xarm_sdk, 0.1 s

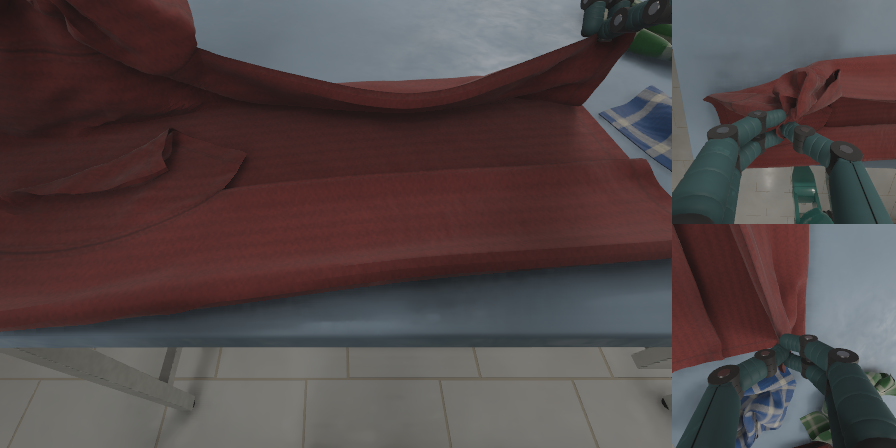R 499 -246 899, 19 0 -98, 98 0 19, 0, tips 0 -4 142, 12 4 144, -12 6 145. L 442 204 980, 12 0 -99, -1 -100 0, 0, tips 0 5 142, 12 -6 144, -12 -7 145. Base. Head 0 54. Camera 181 0 1035, 58 0 -81, 0 -100 0
right.set_servo_cartesian([499.0, -246.4, 899.1, 169.2, 0.0, 90.0])
right.set_gripper_position(0)
right.move_thumb(0.0, -3.5, 142.4)
right.move_index(11.5, 4.0, 144.0)
right.move_middle(-11.5, 5.9, 144.7)
left.set_servo_cartesian([442.1, 203.9, 980.2, -179.7, -6.8, -0.6])
left.set_gripper_position(0)
left.move_thumb(0.0, 5.1, 142.3)
left.move_index(11.5, -5.9, 144.4)
left.move_middle(-11.5, -7.2, 144.6)
base.move(0.0, 0.0, 0.0)
head.move(-0.1, 54.4)

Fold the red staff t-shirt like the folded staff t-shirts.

right.set_servo_cartesian([512.7, -247.4, 901.3, 170.3, 0.0, 90.0])
right.move_thumb(0.0, 13.0, 132.2)
right.move_index(11.5, -8.5, 137.8)
right.move_middle(-11.5, -9.2, 137.3)
left.set_servo_cartesian([466.2, 206.8, 993.2, -179.7, -8.6, -0.6])
left.move_thumb(0.0, -11.5, 133.0)
left.move_index(11.5, 7.3, 138.2)
left.move_middle(-11.5, 7.3, 137.5)
